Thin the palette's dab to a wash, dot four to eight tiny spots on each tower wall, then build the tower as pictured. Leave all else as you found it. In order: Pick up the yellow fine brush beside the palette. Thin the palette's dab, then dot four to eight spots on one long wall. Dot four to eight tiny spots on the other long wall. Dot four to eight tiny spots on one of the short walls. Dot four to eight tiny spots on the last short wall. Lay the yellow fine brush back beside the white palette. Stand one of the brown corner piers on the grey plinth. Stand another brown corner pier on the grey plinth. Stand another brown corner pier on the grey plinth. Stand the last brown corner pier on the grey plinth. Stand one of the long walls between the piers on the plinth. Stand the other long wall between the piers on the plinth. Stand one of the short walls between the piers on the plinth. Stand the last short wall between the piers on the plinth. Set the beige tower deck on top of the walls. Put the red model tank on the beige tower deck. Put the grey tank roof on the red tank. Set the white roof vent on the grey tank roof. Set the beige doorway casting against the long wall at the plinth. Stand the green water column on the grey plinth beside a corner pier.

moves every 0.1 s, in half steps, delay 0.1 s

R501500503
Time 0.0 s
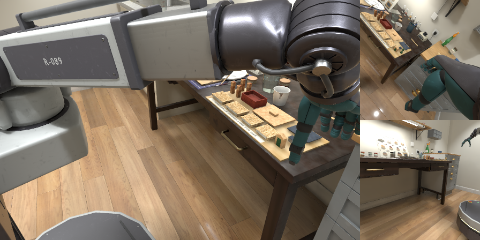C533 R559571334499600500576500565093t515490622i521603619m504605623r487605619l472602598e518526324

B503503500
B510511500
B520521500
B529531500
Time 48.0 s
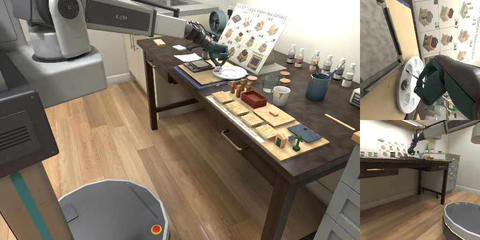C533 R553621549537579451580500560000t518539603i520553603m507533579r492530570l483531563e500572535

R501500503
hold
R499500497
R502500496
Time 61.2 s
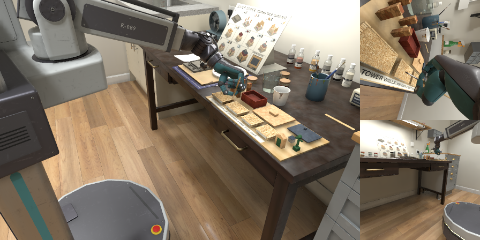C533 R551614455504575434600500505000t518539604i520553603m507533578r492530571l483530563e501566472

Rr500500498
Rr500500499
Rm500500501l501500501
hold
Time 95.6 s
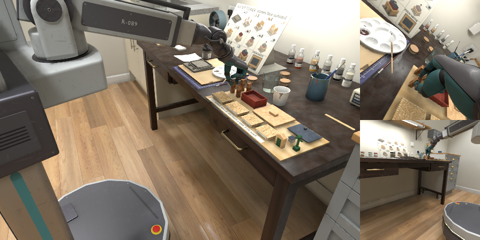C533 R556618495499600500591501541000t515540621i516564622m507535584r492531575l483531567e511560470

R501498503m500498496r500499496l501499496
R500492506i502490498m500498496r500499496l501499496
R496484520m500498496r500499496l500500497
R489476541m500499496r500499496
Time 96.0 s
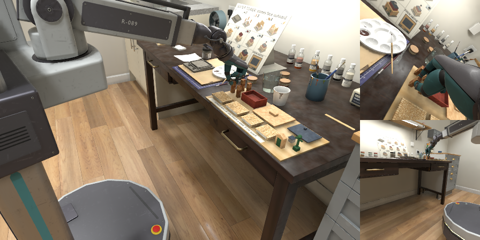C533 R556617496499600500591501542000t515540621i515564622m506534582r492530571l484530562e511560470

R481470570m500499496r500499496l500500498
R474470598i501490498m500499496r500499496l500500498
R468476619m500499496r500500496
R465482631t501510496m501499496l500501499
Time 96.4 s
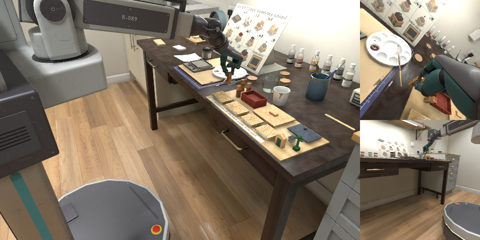C533 R552611509499600500591501541000t515540621i516564623m506534578r492528567l483530559e508555481

R463488636502498501500m501499496r500500497
R463494636m500499496r500500497
R463498636m500499496
R463498636
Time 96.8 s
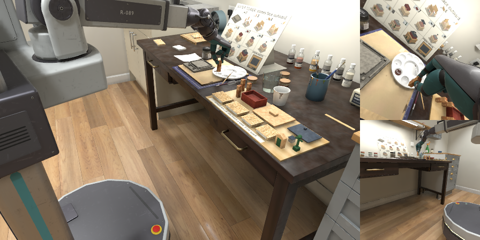C533 R544608537499600500591501542000t515540621i516565623m507533574r492528565l483531557e503553505

R463498636m500500497l501500500
R463500634
R465502624501498498500
R470506609
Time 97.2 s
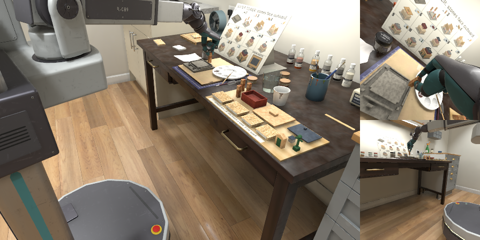C533 R535608566499600500591501542000t515540621i516565623m507532571r492528564l483531556e498553530

R479508582
R486510555
R492510529
hold
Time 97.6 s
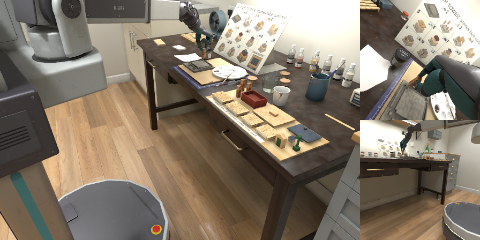C533 R530610584501600499591500542000t515540621i516565623m507532570r492528564l483531556e494555547

R502502501
hold
hold
hold
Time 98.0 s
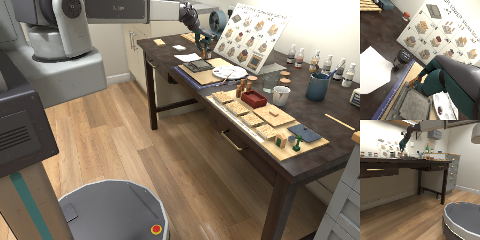C533 R529610586500600500591500542000t515540621i516565623m507532570r492528564l483531556e494556549

hold
hold
R502498496
hold
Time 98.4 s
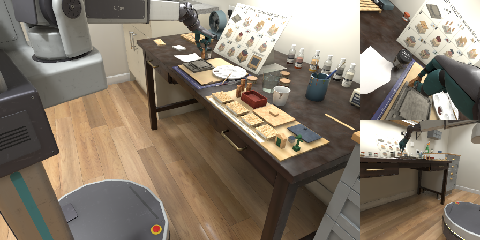C533 R529611586500600500591500542000t515540621i516565623m507532570r492528564l483531556e494556549

hold
hold
R499500497503502499500
R497500497503502497500
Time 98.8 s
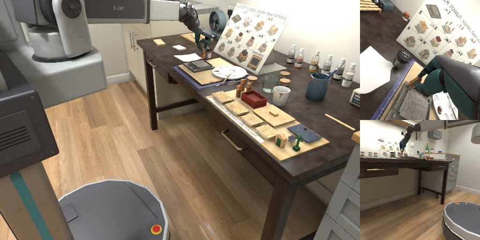C533 R529610585500600500591500542000t515540621i516565623m507532570r492528564l483531556e494556548

R493500495504502495500
R493500495504502495500
R496500498503502497500
R501500498
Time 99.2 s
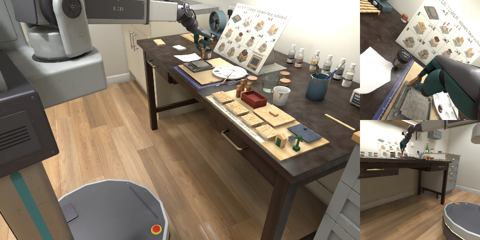C533 R528610585503600503591496541000t515540621i516565623m507532570r492528564l483531556e491557546

hold
hold
hold
R502502501
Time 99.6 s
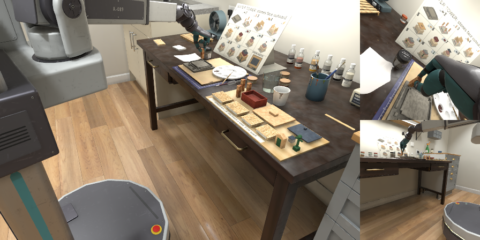C533 R528610585504600503591495541000t515540621i516565623m507532570r492528564l483531556e490557546

R502504501499500497500
R502510501
R500514500
R503512499
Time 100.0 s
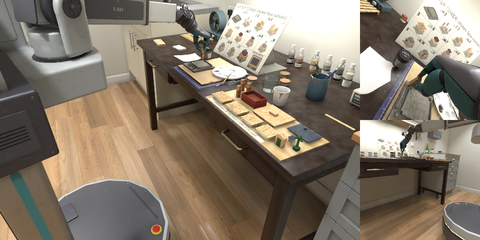C533 R528611585505600503591494541000t515540621i516565623m507532570r492528564l483531556e490558547

R503508499
R503504499t502510496i501490498
hold
R503502499
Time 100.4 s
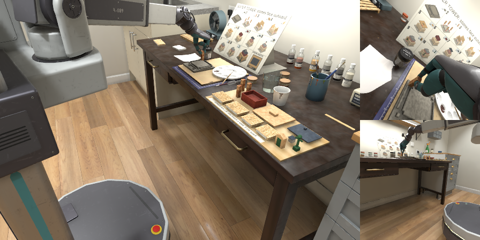C533 R528613585505600503591494541000t515540621i516565623m507532570r492528564l483531556e490560547

hold
hold
hold
hold
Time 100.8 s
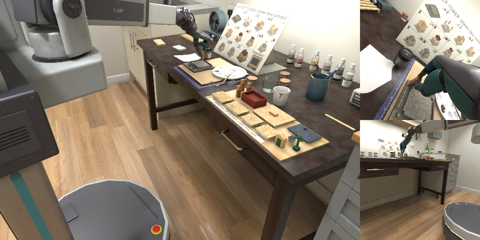C533 R528614585505600503591494541000t516540621i516565623m507532570r492528564l483531556e490560547

hold
hold
hold
hold
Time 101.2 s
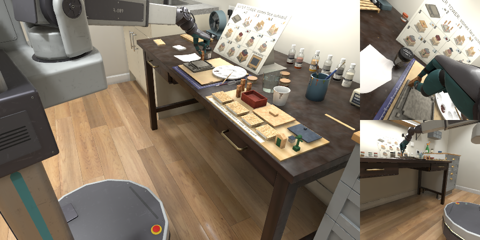C533 R528614585505600503591494541000t516540621i516565623m507532570r492528564l483531556e490560547

hold
hold
hold
hold
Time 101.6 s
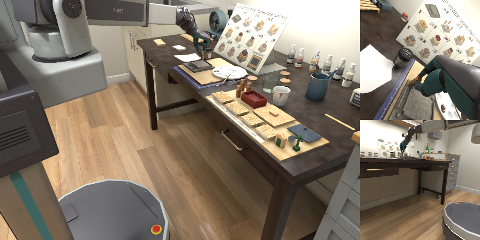C533 R528614585505600503591494541000t516540621i516565623m507532570r492528564l483531556e490560547

Rt501509496i501491498
R500498500t501504498i501496499
Rt500499500i500501500r500501500
Rr500499500
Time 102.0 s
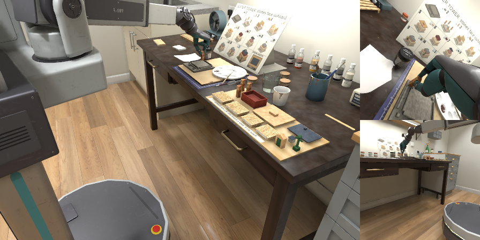C533 R528614585505600503591494541000t516540621i516565623m507532570r492528564l483531556e490560547

R503498499t500499500r500499500
Rt500499500i500501500r500500499
Rt500498500
R502496496t500494500i500505500m500500502r500501501l500500501
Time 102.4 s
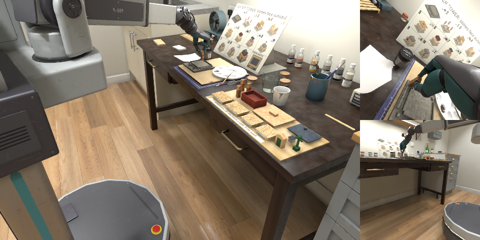C533 R528613585505600503591494541000t516538622i516566623m507532570r493528564l483531556e490560547

R504490491t500490500m500500506r499501505l500499505
R509484473m500502511l499501507
R516482450i499500500m500502507r499502510l499501510
R525484424499500502500i499498500m500501504
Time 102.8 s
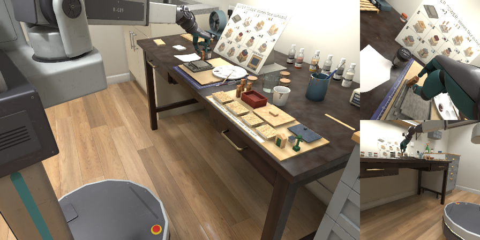C533 R529612583505600503591494541007t515530622i516571623m507533576r492529568l483530560e490558545

R534488399t500499500i500497500m500501503r499502506l500501504
R539492382499500502500i500498500r500501503l500501502
R543496373499500502500m499501503l500501502
R543496371498500504500m499501503r500500501l500501503
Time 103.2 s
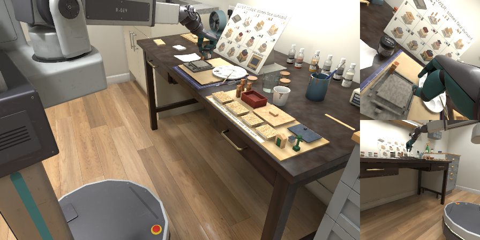C533 R535609563504600503591495541009t515528622i515569623m507534582r491531577l482532567e495555527

R543496371m500501503
R543498371497498501500m500501503
R543498371m500501503
R543498373497500501500
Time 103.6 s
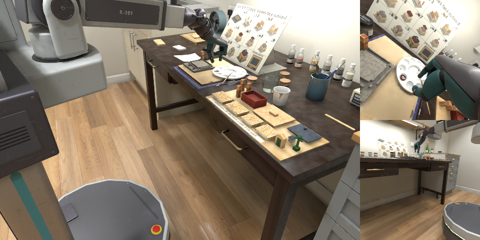C533 R544608536502600502591497542009t515528622i515568623m506535585r491531578l482532570e501554503

R543498373
R543498371497500503500
R544496375
R539496386
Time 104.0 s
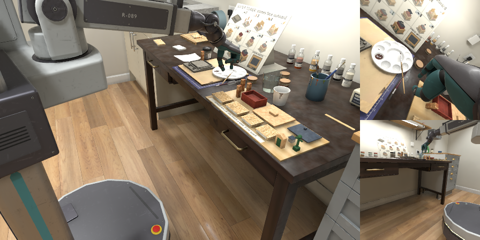C533 R553608509501600501591499542010t515528622i515568623m506536587r491531578l481532570e508553480

R534498404497500501500
R525500430
R516500457
R507500479
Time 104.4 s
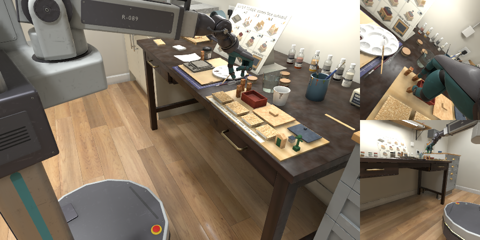C533 R560607489500600501591500542010t515528622i515568623m506536587r491531578l481532570e513552464

hold
R502500501
hold
hold
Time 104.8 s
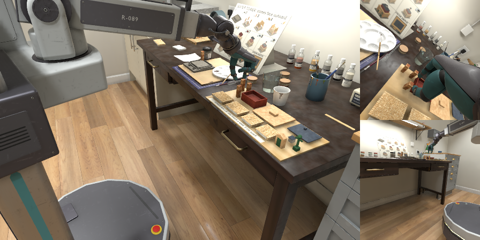C533 R560607486500600500591500542010t515528622i515568623m506536587r491531578l481532570e514552462

hold
hold
hold
R501502503
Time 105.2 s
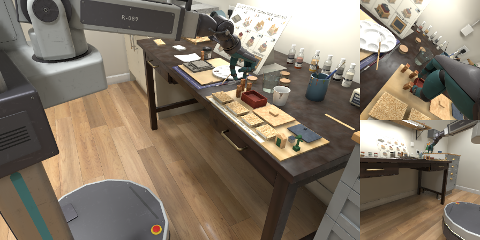C533 R560607486500600500591500542010t515528622i515568623m506536587r491531578l481532570e514552462

hold
hold
hold
R502508501
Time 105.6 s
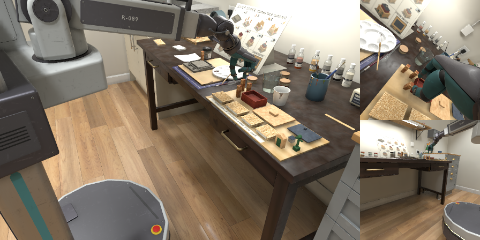C533 R560607486500600500591500542010t515528622i515568623m506536587r491531578l481532570e514552462

R502516501
R501528503
R501536503501500503500
R502538501
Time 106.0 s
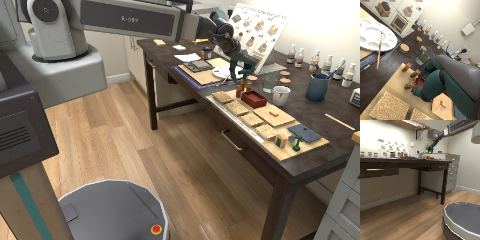C533 R560610486500600500591500542010t515528622i515568623m506536587r491531578l481532570e514555462

R502532501
R502524501
R502514501
hold
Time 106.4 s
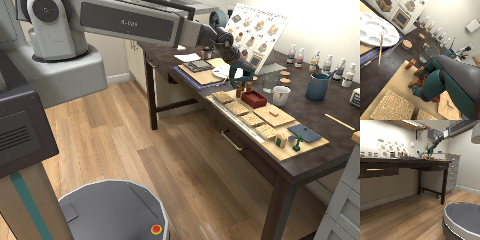C533 R561617487499600501591501542010t515528622i515568623m506536587r491531578l481532570e515560462

R500502500
hold
hold
Ri500501500
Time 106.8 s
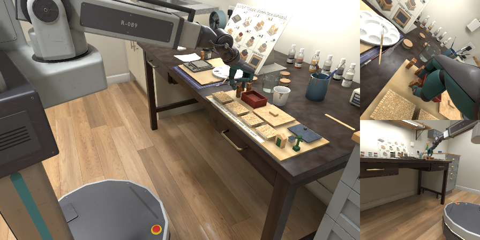C533 R560618486499600500591501542010t515528622i515568623m506536587r491531578l481532570e515561462

Rt500504500i500497500
Ri501494499
Ri501492499
Rt499503501i500498500
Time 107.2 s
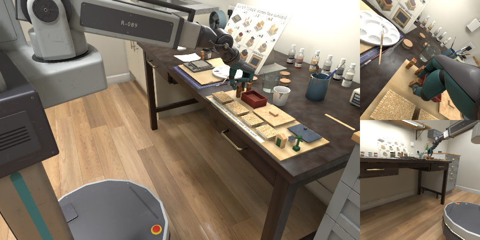C533 R560618486499600500591501542006t515530622i515566623m506536587r491531578l481532570e515561462

Rt500503500i500499500
Rt500504500i500501500
Ri500499500
Ri500501500
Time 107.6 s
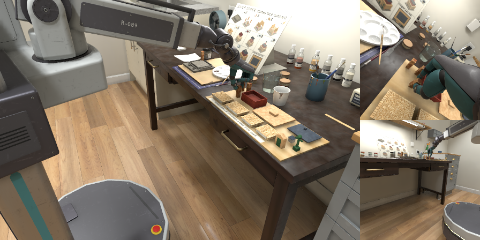C533 R560618486499600500591501542001t515534622i516562622m506536587r491531578l481532570e515561462

hold
Ri500498500
Rt500502500i500499500
Rt500506498i501494499m500499498r500499498l501500499
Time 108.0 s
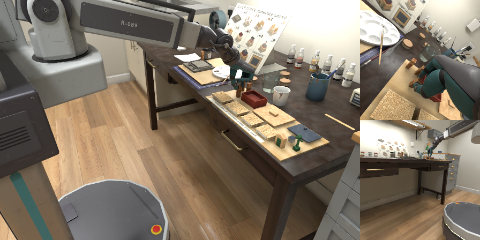C533 R560618486499600500591501542000t515535622i516563622m506536587r491531578l481532570e515561462

Rt501511496i502490498m500498496r500499496l501499496
Rt501511495i502489497m500498496l502499496
Rt501512496i501489497m500498496r500499496l502500496
R502500501t501511496m500498496r500499496l502500496
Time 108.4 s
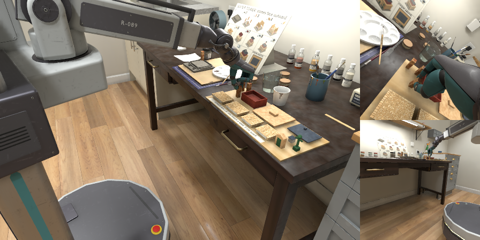C533 R560618486499600500591501542000t515537621i516561622m506534584r491530575l482532567e515561462

R501496503m500498496r500499496l501499496
R499490508t502512496i502488497m500499496r500499496l501499496
R495482528m501499496r500499496l500499496
R488478549m501499496r500499496l500500497
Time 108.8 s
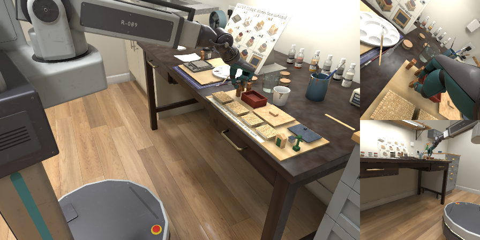C533 R560617487499600500591501542000t515537621i516561622m506533579r492529571l484531561e515560463

R481476577m500499496r500499496l500500497
R476476598t501511496m500499496r500500496
R471478616i501489497m500500496r500500496
R468482623t501510497i501490498
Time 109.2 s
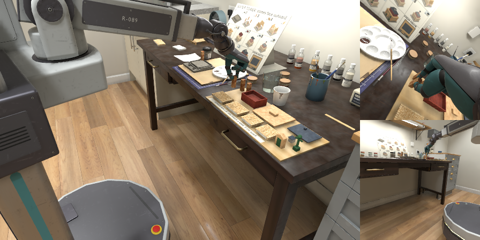C533 R556612502499600500591501542000t515537622i516561622m507532575r492528567l483531557e512556475

R469486626m500501498r500500497
R469492626i502489497m500501498
R469494626t501509497i501492498m500501498r500501498
R467496625t501507498i501494499m500500499l501500501
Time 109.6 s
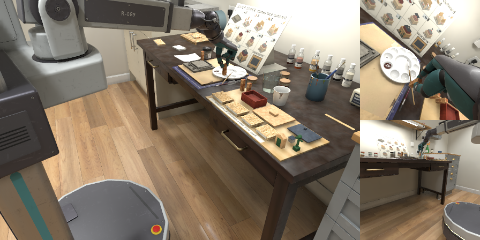C533 R549609528499600500591501542000t515537622i516561622m507532571r492528565l483531556e507554497

R469498619t501508497m500500502r500501499l501500503
R471502611t502511496i502489497m500500501l500500502
R477506592501500498500t501509497i501491498
R482508568t501507498i501493499
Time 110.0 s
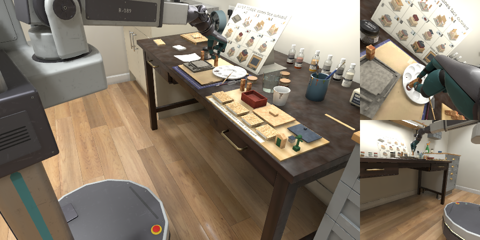C533 R542608553499600500591501542000t515537622i516562622m507533572r492529565l483531557e503554519

R492508540t501508497i501492498m500500501
R497508518t501507498i501494499
R500506504t501506498i500495499m500500502r499500500l501500503
Rm500500503r499500502l501500504
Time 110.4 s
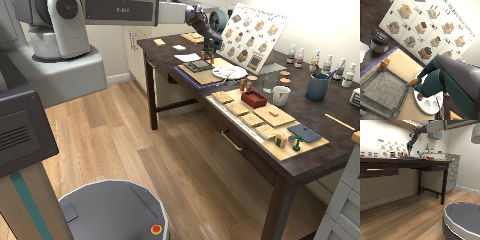C533 R540610563500600500591500542000t515537622i516562622m507533572r492529565l483531558e501555528

Rt501505498
Rt501504498i501496499m500501503r500500502l501501504
Ri500497500m500501504r500501502l501501504
Rr500501502
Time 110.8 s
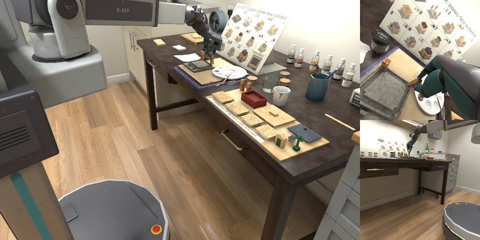C533 R539610563500600500591500542000t516536622i516562622m507533575r492529568l483531561e501556528

Rt501508497i501492498
Rt501511496i502487497m500500498r500500497l501500499
Ri502487497m500499496r500499496l501500497
Rt501512496m500499496l501500497
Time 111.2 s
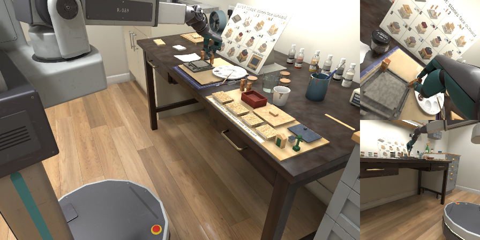C533 R539610563500600500591500542000t516537621i516562622m507534578r492530571l483531563e501556528

Rt501511496i502490497m500499496r500499496l500500497
Rt501509497i501493498m500500496r500500496
Rt500507498i500496499m500500498
Rt500506498i500497499m500500501r499500499l501500502
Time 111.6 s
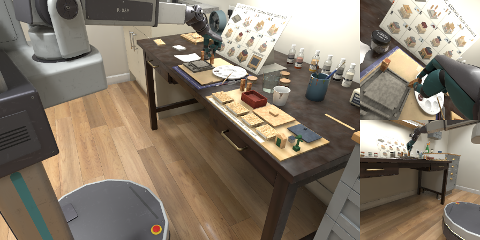C533 R539610563500600500591500542000t516536622i516560622m507533573r492529566l483531558e501556528

Rt500505499i500498500m500500504r499500502l501500504
Rt501504499i500499500m500501506r499500504l501500505
R503500499m500501506r500501504l500501506
R503504499m499501505r500501503
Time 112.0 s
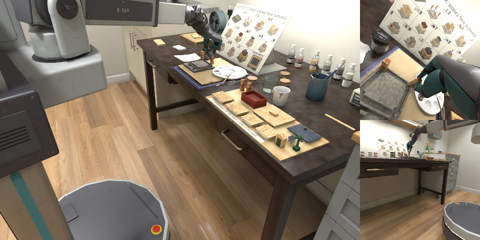C533 R539610563500600500591500542000t515536622i516562622m507533576r492529569l483531561e501556528

R503508499t501505498i501496499
R500512500497502501500t501506498i501494499m500501500r500500499l501500501
R500514500t500508497i501492498m500500497r500499497l501500499
R502512501500500500500t501511496i502488497m500499496r500499496l501500497
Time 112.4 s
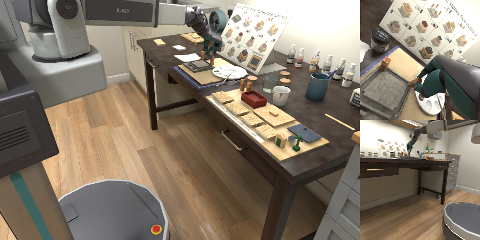C533 R539612563500600499591500541000t516537622i516562622m506534580r492530572l482531564e501557529

R502508501t501512496i502488497m500499496r500499496l501500496
Rt501512495m500499496r500499496l501500496
R501502498m501499496r500499496l501500497
Ri501488497m501499496r500500496l501500498
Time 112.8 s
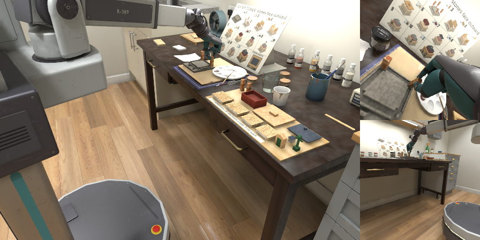C533 R539614563500600499591500541000t516537622i516562622m506533575r492529568l483531560e501558529

Rt501511496m500500496r500500496
hold
Rt501510497i501490498l500500499
Rt501508497i501493498
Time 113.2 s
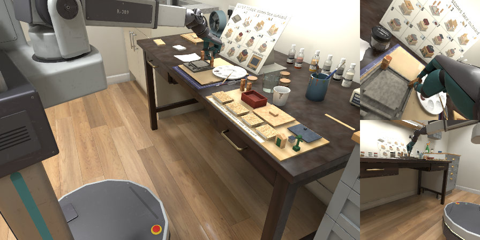C533 R539614563500600499591500541000t515537622i516561622m507533570r492529565l483531557e501558529

Rt501507498i501495499m500500501r499501499l501500501
Rt501505498i500497499m500500504r499501501l501500504
Rt501504499i500498500m500500506r499501503l501500505
Rm500501506r500500504l500500506
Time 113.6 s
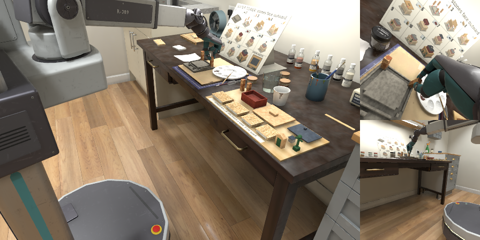C533 R539614563500600499591500541000t516536622i516561622m507533571r492529565l483531557e501558529

Rm500501506r500500504l500500506
hold
Rt500505498
hold
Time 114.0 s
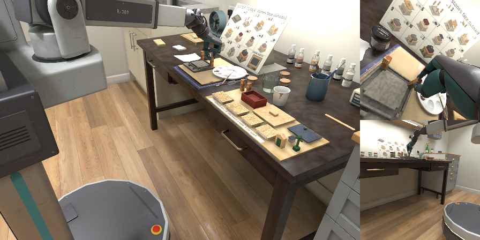C533 R539614563500600499591500541000t516536622i516562622m507533579r492529571l482531563e501558529

Rt500504499
Rt500501500i500499500l501500500
R502498501t500499500i500501500r500500499l500500499
Rr500500499l500500499
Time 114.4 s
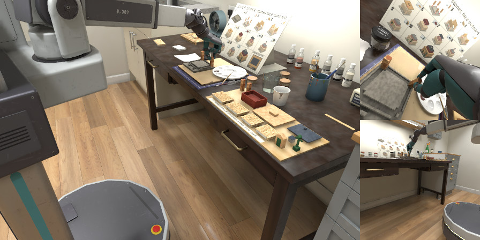C533 R539614563500600499591500541000t515536622i516562622m507534579r492529571l482531564e501558529

Rt500499500i500501500r500500499l500500501
Rt501499500i500501500r500500501l500500501
Rt500497500i499503500
R503494499t500492500i499506501m500501502r500500502l500501502
